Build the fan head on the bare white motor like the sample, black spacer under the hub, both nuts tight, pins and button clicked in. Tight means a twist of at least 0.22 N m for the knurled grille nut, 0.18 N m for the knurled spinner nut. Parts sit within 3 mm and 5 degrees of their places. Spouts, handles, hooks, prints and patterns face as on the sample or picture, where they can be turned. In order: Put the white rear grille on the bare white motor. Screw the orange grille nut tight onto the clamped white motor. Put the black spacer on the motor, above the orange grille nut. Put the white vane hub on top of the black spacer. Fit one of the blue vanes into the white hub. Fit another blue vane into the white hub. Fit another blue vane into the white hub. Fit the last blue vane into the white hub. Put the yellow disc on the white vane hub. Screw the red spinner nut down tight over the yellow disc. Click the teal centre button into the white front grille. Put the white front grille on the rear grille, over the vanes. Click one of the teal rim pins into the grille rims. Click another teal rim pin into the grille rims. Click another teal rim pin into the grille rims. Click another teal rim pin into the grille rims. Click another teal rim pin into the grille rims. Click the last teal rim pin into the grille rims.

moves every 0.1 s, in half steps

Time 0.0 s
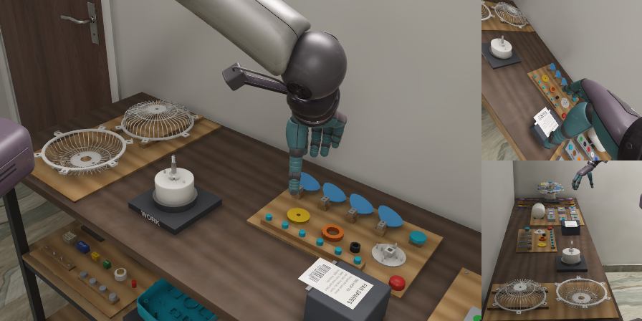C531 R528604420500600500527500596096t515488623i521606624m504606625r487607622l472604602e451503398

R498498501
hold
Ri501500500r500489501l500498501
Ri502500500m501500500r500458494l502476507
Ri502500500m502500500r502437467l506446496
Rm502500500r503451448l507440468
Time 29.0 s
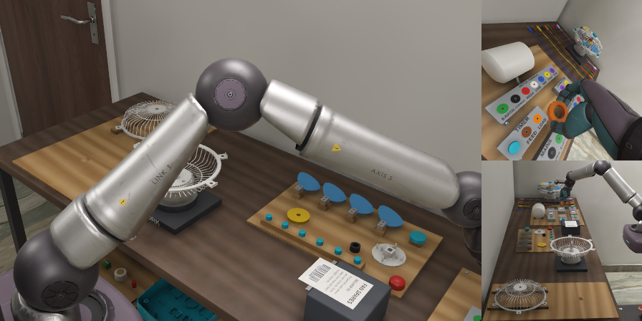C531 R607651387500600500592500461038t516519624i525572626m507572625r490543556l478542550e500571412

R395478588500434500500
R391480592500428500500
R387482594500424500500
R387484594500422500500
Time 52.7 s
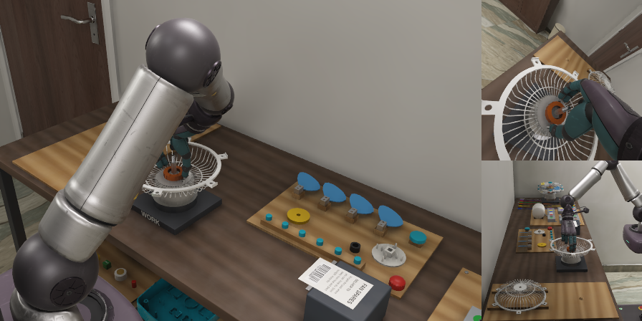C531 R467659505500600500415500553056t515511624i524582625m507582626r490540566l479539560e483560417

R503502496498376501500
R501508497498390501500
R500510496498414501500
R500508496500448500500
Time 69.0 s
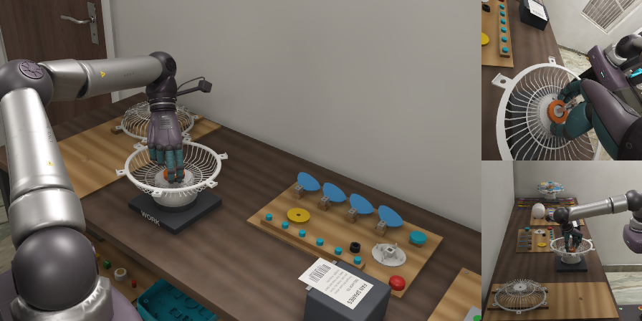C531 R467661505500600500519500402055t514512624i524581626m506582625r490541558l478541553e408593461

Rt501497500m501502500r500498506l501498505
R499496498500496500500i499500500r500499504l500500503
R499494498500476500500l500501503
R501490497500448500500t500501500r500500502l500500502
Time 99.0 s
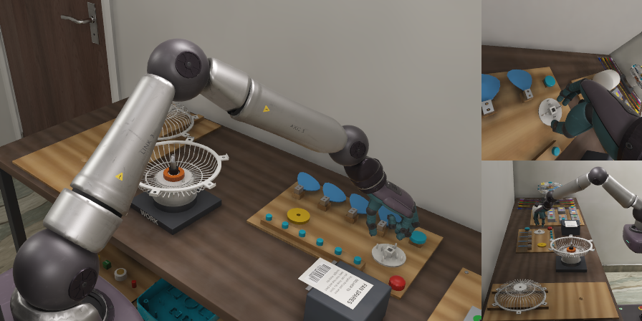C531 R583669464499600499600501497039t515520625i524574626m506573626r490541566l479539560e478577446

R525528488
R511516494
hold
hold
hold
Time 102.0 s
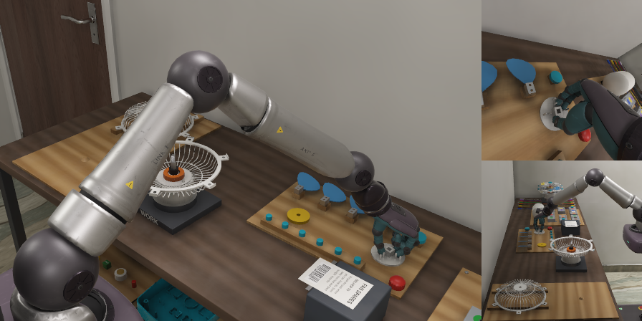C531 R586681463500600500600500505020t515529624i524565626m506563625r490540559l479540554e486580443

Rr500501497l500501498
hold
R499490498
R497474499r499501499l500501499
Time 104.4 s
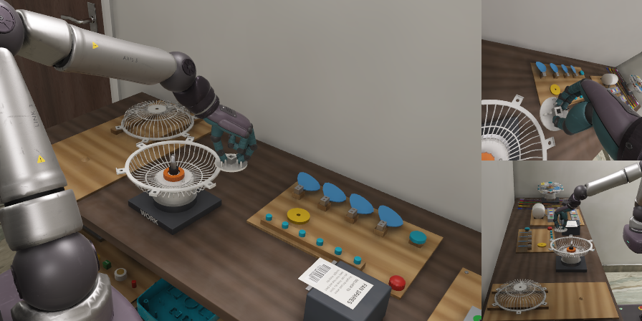C531 R498643494501600501599499516020t515528624i523564625m506563625r490543556l478542551e413558430

R369486545500496500500
R372488545500496500500
R384494541498496501500
R398500535
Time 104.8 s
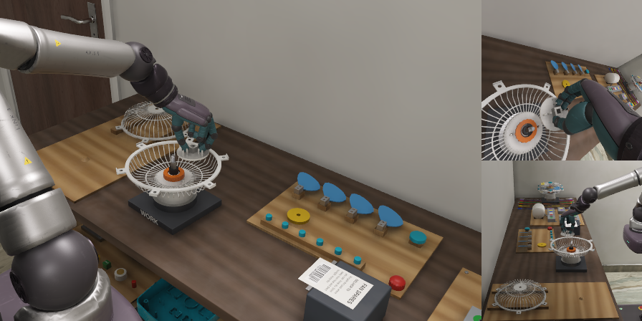C531 R477642501501600501598499518020t515528624i524564626m506563626r490543556l478542551e402560425

R421508527
R442514518500498500500
R465514510
R481510503
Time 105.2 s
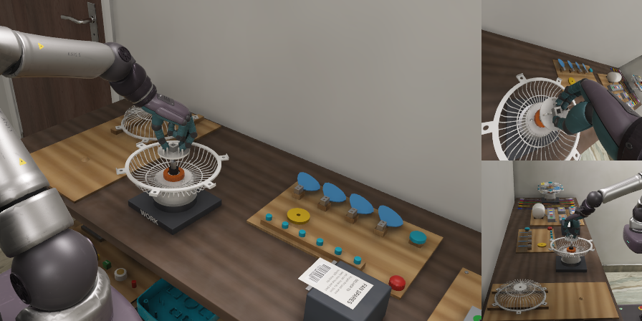C531 R468644505501600501598499519020t515528624i524564626m506563626r490543556l478542551e397563425

hold
R499500498501500502500
hold
hold
hold
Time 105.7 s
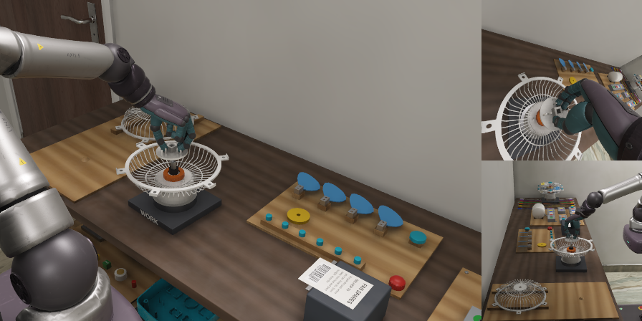C531 R467644505500600501598500519020t515528624i524564626m506563626r490543556l478542551e397563425

hold
R503498496
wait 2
R504502495500502500500
R504506495502506499500t502509498i499494498
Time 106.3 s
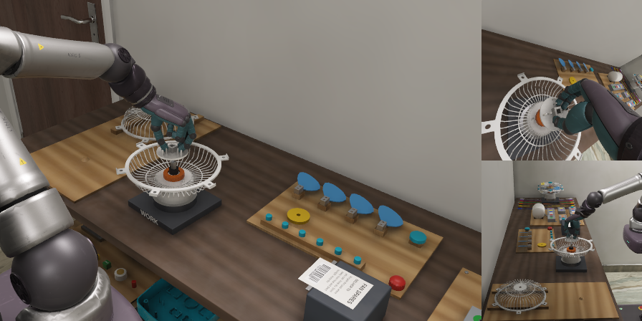C531 R467644505500600501598500519020t515528624i524564626m506563626r490543556l478542551e397563425

R504514495e488516511
R503522496
R503524496
R501524497
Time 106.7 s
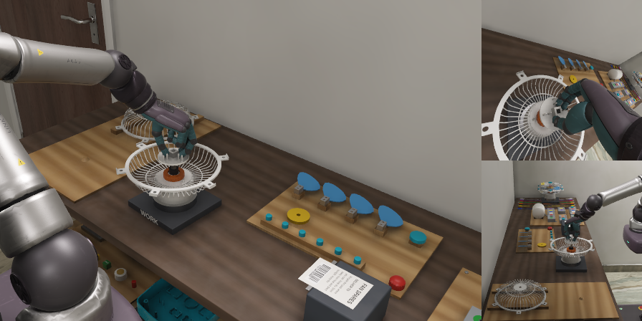C531 R468648505501600502599499516020t515528624i524564625m506563625r490543556l478542551e395565427

R501520497
R501516497
hold
hold
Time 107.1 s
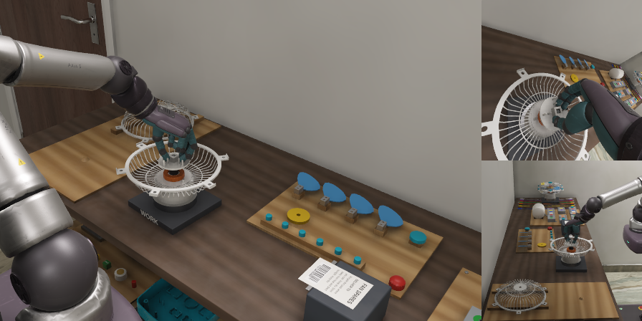C531 R468651505501600502599499516020t515528624i523564625m506563625r490543556l478542551e395566428

hold
hold
R501510497
R501518497
R501522497
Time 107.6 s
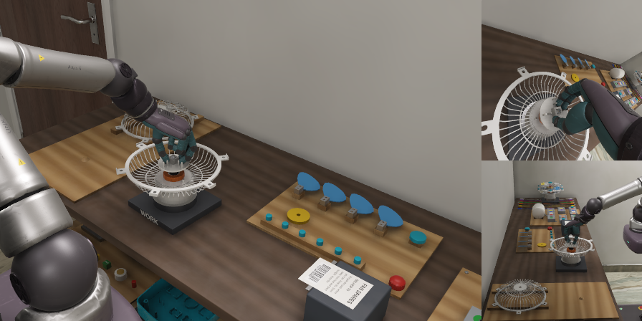C531 R468652504501600502599499516020t515528625i523563625m506563625r490543556l478542551e394567428

R502520499
R502512499
Ri500497499
hold
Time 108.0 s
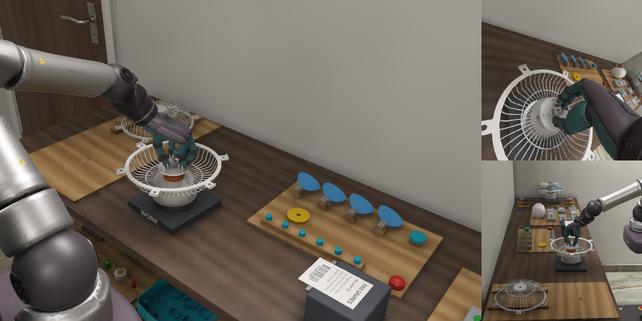C531 R468655505501600502599499516020t515528625i524563625m506563625r490543556l478542551e394568430

R501500497
Rt501511497i499496499
Rt501513497i499495499m500496499
Rt501506498i500497499m500498499
R503498496t500499500i501500500m500499500
Rt500497500i501503500m500502500
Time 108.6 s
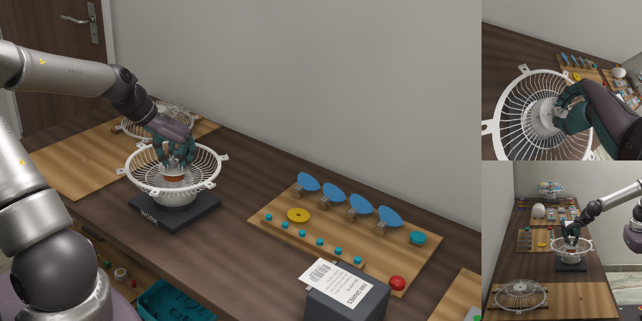C531 R468655505501600502599499516021t515527624i524563625m507563625r490543556l478542551e394568430

R503498496t500496500i500505500m500504500
Rt500494500i500508500m500509500r500499502l500499501
Ri500505500m500507500r500497503l500500503
Rt500498500i500503500r500498506l501499503
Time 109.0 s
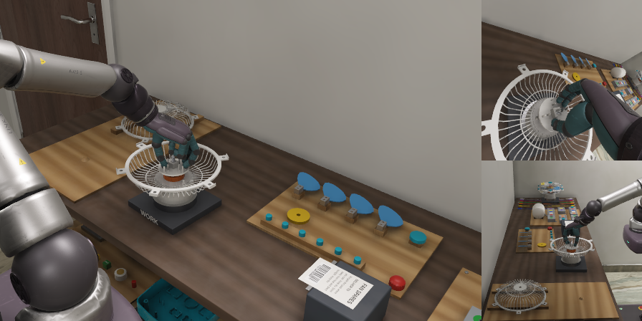C531 R468655504501600502599499516034t515521624i524570625m507571626r490541558l478541552e394568430

Rt500501500r500499504l501498506
R501498497
R501488497r500500502l501499504
R501478497r500500502
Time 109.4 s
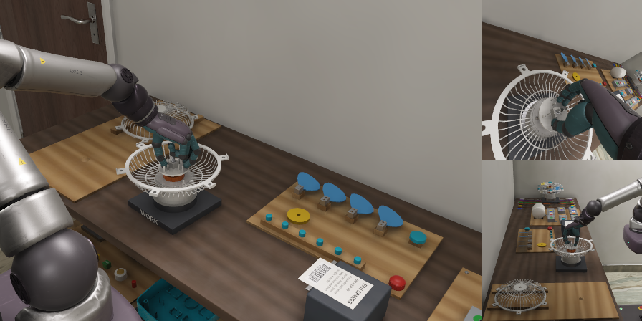C531 R468655504501600502599499516034t515522624i524571625m507572626r490540562l479539558e394567429

R501472497r500500502
R499472498r500500502l500500501
R499480498r500500502
Rr500500502
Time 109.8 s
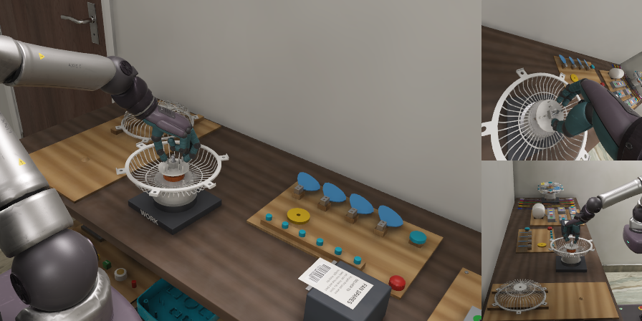C531 R468650504501600502599499516034t515522624i524571625m507572626r490540565l479539560e395566428

hold
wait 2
Rt500496501i500505502m499496498
Rt499486502i497516503m498483487
Rt500475500i496527500m499474469
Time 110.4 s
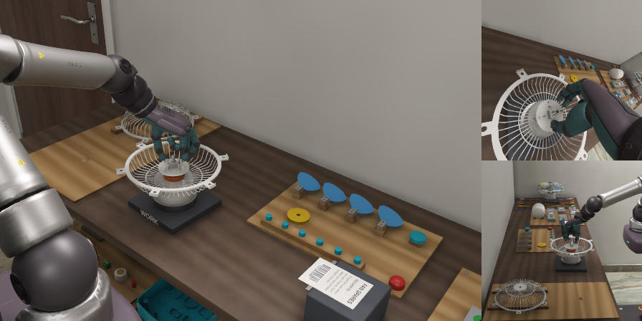C531 R468650504501600502599499516040t515517626i523579628m505565621r490540566l479539560e395566427

Rt500472498i494526497m500478460
Rt501480497i494517496m501491469
Rm501498482
Rm501500492
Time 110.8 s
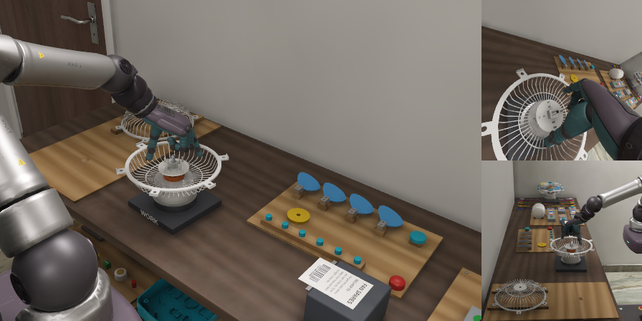C531 R468650504501600502599499516069t515490624i516605624m506544581r490540566l479539560e395566427

Rm500500496
R502496499t499505501i499495501m500500498
R506482499500502500500t500511501i500489501
R513466499500506500500t500515501i500486501
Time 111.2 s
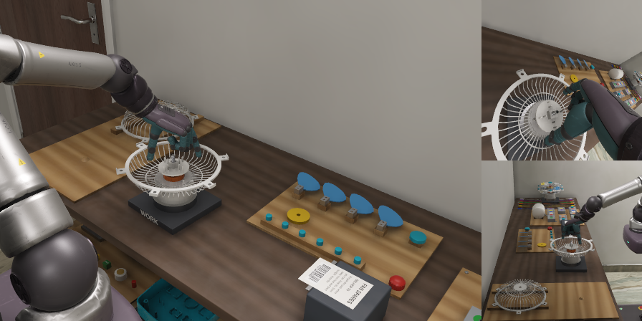C531 R468649505501600502599499516062t515494624i515599625m506544575r490540566l479539560e395566427

R532452500500512500500t500512500i500487500
R556448506500518500500t500511500i500487500
R587456509500524500500t500512500i500487500
R612470513500530500500t500512500i500487500
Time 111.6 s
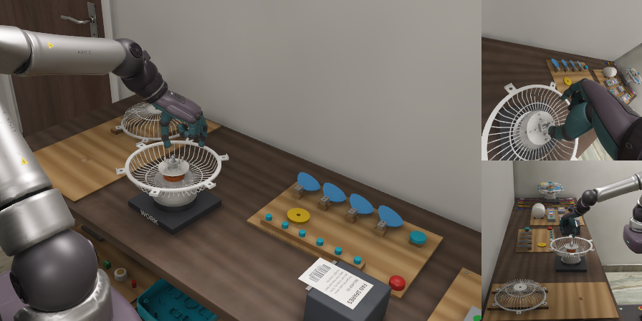C531 R476642506501600502600499507037t515510625i515581625m506544574r490540566l479539560e399565431

R630488515498534501500t500511500i500488500
R637504516498538501500t500509500i500493500
R637516516500540500500t500509500i500495500
R637526516500540500500t500500499
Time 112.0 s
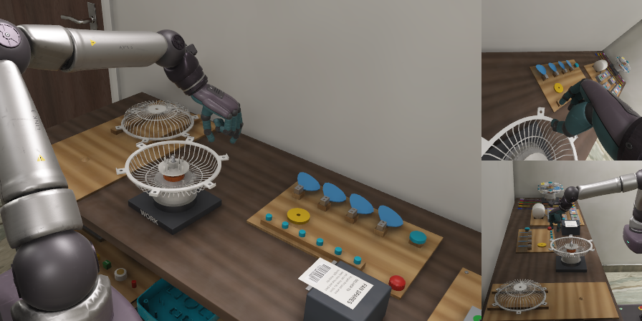C531 R498641509501600500599499486019t515523625i515570625m506543574r490540566l479539560e410571446

R634534515500540500500t500504499i500491499m500500498r500500498l500500498
R631542514500540500500t500501500i500499500m500501500r500501500l501500500
R629554514500540500500t500506499i500497499m500500499r500500499l500500499
R624562514500540500500t500499500i500501500m500500501r500500501l500500501
